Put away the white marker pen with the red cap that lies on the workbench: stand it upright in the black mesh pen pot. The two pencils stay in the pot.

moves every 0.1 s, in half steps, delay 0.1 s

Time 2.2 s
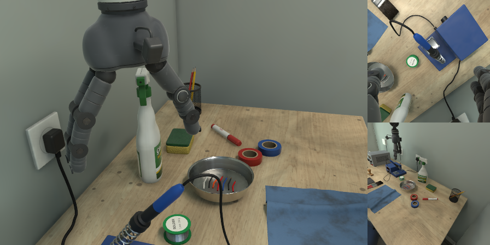C526 R483560358500600500412500452152t500408677i515590678m485590678e582450399

R502498499
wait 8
R503498500t500501500i500499500m500499500
R511498512500498500500t500509500i500491500m500491500e512486503
R524498529498496501500t500512500i500488500m500488500e530468510
R545496561497490502500t500511500i500489500m500489500e555472537
R564498590497488502500t500509499i500490499m500490499e575490564
R574504607497486502500t500507500i500489500m500489500e587502577
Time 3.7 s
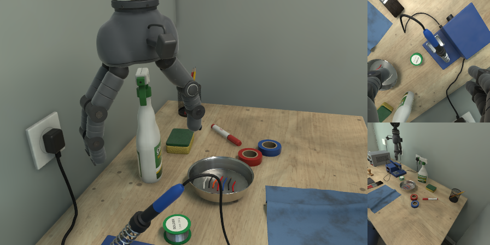C526 R488560364500600499414499449137t500420677i515579679m485579679e589445402

R578512609497486502500t500506500i500489500m500489500e590504575
R579524606498486501500t500506500i500489500m500489500e587510570
R577534600500488500500t500507500i500489500m500489500e581514562
R574546597502490499500t500507500i500489500m500489500e570520555
R570552595502490499500t500508500i500489500m500489500e564524550
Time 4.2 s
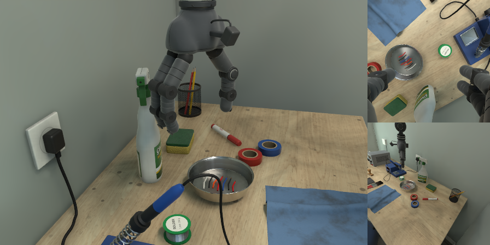C526 R507565393498600496421496439110t500430677i515563678m485563678e612446421

R566558596503492498500t500508500i500488500m500488500e558540552
R563560598504496499500t500509499i500488497m500488497e555550551
R555564601504500499500t500509500i500488492m500488492e549550546
R546564603506506501500t500509500i500488486m500488486e540544537
R535566604506510501500t500509500i500488485m500488485e531546532
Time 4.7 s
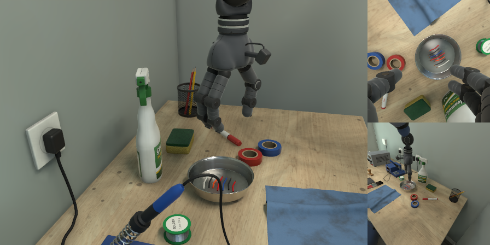C526 R525581420499600498424498435080t500442677i515545675m485545675e628456434

R527566607506512501500t500511494i500496492m500496492e524550529
R521570606507514502500t500512490i500497495m500497495e517554527
R520572605507516502500t500512485i500498498m500498498e513554525
R517568594507516502500t500511489i500500499m500500499
R512556580507514502500t500508499i500497498m500497498
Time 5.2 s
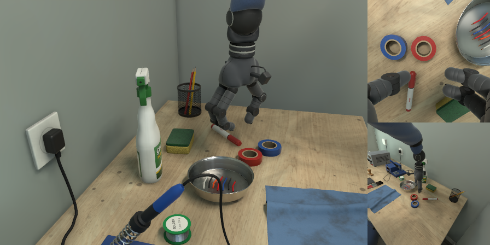C526 R533600448498600502417499443052t500459668i515534661m485534661e635468441

R507540557507510502500t500497502i500499499m500499499
R502522533506506501500t500499497
R500506513504504502500t500501495i500499500m500499500
Rt500506497i500495499m500495499
Rt500501498i500501500m500501500
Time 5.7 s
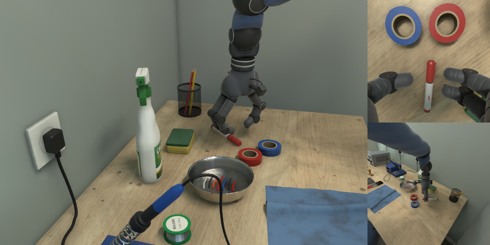C526 R535610462497600506413500450046t500464661i515532660m485532660e636476444

R499498496t500501498i500499499m500499499
Rt500499499i500503501m500503501
hold
R498496497
R498494494
hold
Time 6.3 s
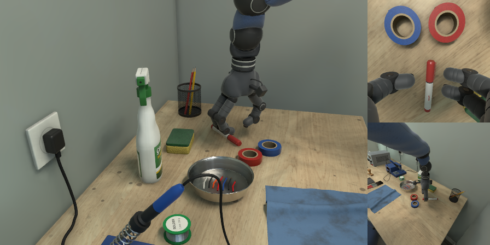C526 R535610462496600506413500451044t500466659i515532660m485532660e637476444

hold
hold
R497510500t500507500i500495500m500495500
R494526499
R494538499500500497500i500495500m500495500e477528499
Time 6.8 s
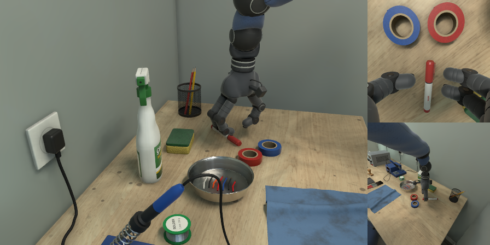C526 R534611462496600506413500451039t500469659i515531660m485531660e636476444

R496542498t500503500i500495500m500495500e477528499
R497536500i500495500m500495500e484530502
R499528498t500502500i500495500m500495500e492526503
R500520497t500503500i500495500m500495500e494520502
R499512496t500503499i500495500m500495500
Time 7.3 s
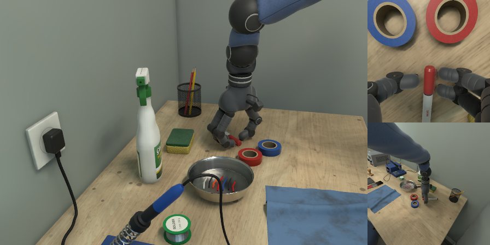C526 R534621463497600506413501451027t500474659i515523660m485523660e632482444

R498504497t500503499i500495500m500495500
Rt500504500i500496501m500495500
Ri500496501m500495500
Rt500499500i500496501m500498500
Rt500504497i500497498m500496497
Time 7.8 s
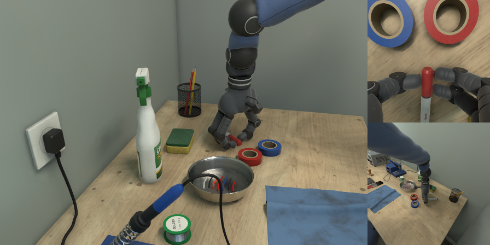C526 R533622462497600506413500451017t500478659i515518660m485517661e632483445

Rt500510494i500493496m500491495
Rt500516491i500490494m500488493
hold
R502496496t500515493i500489496m500488495
R502480496
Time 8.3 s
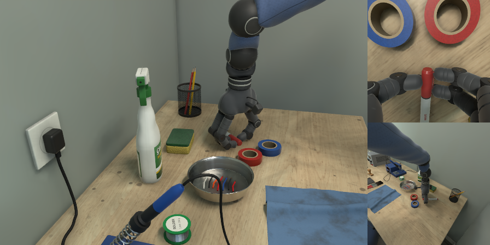C526 R533622463497600506413500451014t500480657i515516658m485516659e632483445

R500458497500502503500
R495426514496516515500i500488495m500487494
R491404534494534529500e591486522
R489404553491550542500e621504530
R486420558486558548500e631534532
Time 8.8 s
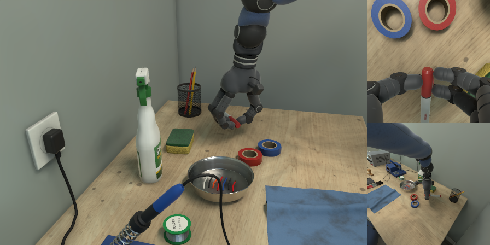C526 R532606467484599505407487466014t500480658i515516659m485516660e643479447

R484436562482560553500e633560531
R478440561480560554500e625570524
R477442559478560554500e617576518
R478444558476558555500
R478446558474558556500
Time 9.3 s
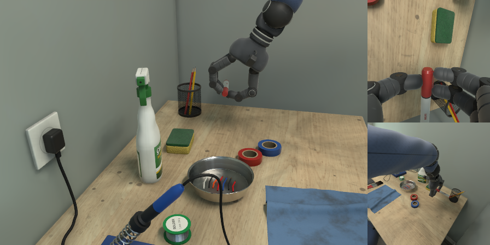C526 R526590484445583509419445521014t500480658i515516659m485516660e675491453

R480448557472556556500
R480450554469554555500e569592499
R479452553469552555500e556590496
R478452551466552558500e542594493
R477456549464550559500e531598492
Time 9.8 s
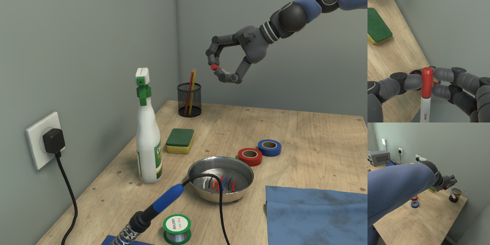C526 R520576499420555524473431567014t500480658i515516659m485516660e694511454

R475460546462546560500e511598492
R472464543460542560500e500598490
R468470541458540561500e482602489
R466476538458536561500
R465484531462532556500
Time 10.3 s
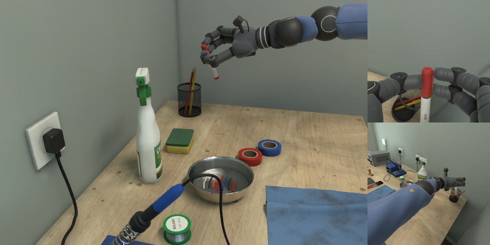C526 R513566512413524543533464587014t500480658i515516659m485516660e696534452

R469490523466526548500
R477494512475518536500
R485498506485512524500e473572480
R491498502494506512500e484554485
R496500498499502506500e491528492
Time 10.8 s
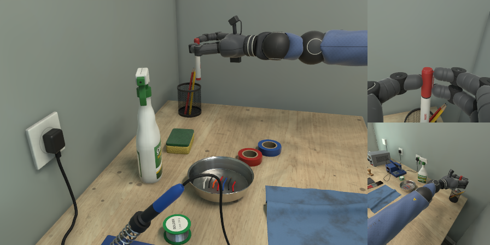C526 R507564518416508554554499584014t500480658i515516659m485516660e688555448

hold
hold
hold
R499498496
R495500496
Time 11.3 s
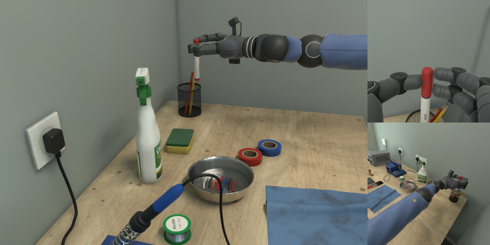C526 R507564518416507554555500584014t500480658i515516659m485516660e687558447

R487504500501500502500e481522494
R486516501e478548484
R488538501502500503500e477574472
R496554498e485576469
R504564495e494558475
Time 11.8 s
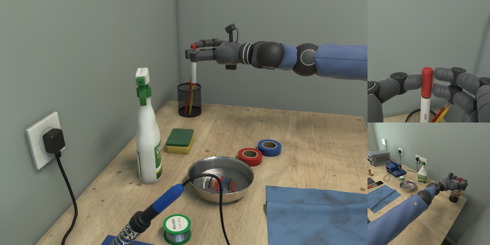C526 R504572518416505554554500584014t500480658i515516659m485516660e684570442

R506562495e499540481
R505562496e495532484
R502558496i500488493m500488494e492528486
R500552497e493524488
R500538497e493520490
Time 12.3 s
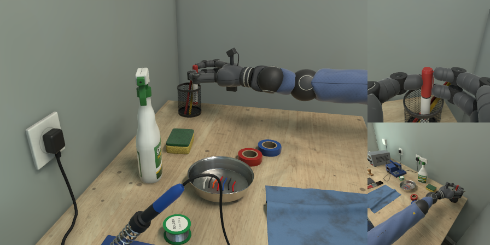C526 R506587518416505554554500584014t500480658i515516659m485516660e683577439

R499522496e492514493
R499512496e495506496
hold
hold
hold
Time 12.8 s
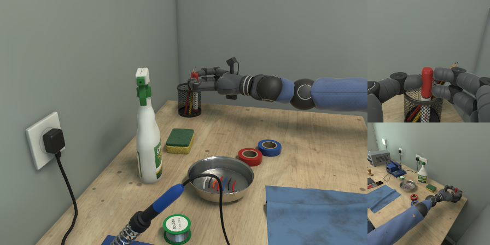C526 R506592518416504554554500584014t500480658i515516659m485516660e683580437

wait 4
Rt500507496i500494497m500494497
Rt500499500i500499500m500499500
R500498497t500499500i500501500m500501500
Rt500498500i500503500m500503500
R502492496t500497499i500504500m500504500
R504488495t500493500i500509500m500510500
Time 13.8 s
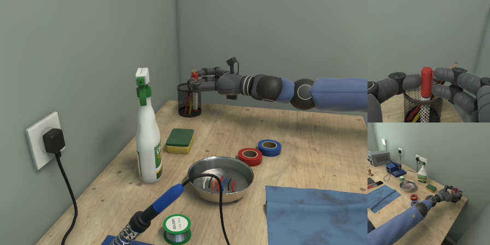C526 R506592518416505554555500584018t500477659i515518659m485517660e683580437

R507484492t500489501i500512501m500512500
R513484488t500493501
R526478478
R540472470t500500499e547492500
R548464464e556488501
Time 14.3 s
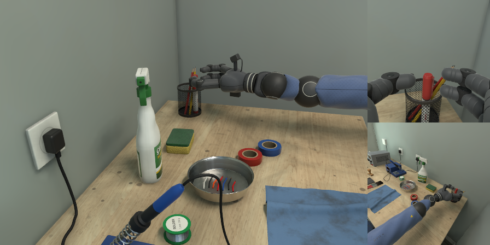C526 R509589516416505555555500584040t500468659i515530660m485530660e687579437

R548460464e557486500
R540466470e546488498
R528472477e533490498
R515484486
hold
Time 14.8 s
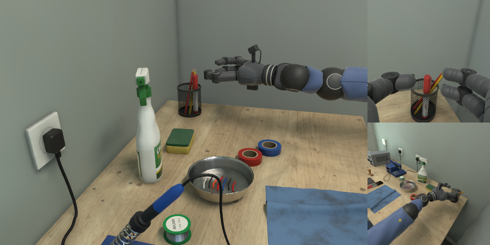C526 R520581508416505555555500584040t500468658i515530660m485530660e701576437

hold
hold
hold
R500496497
hold
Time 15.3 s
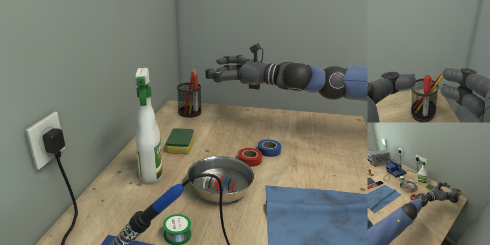C526 R521580508416505555555500584040t500468658i515530660m485530660e701576437

hold
hold
hold
hold
hold
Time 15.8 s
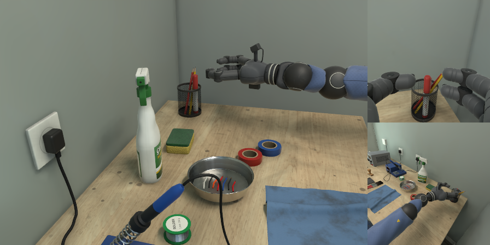C526 R521580508416505554555500584040t500468658i515530660m485530660e702576437

done
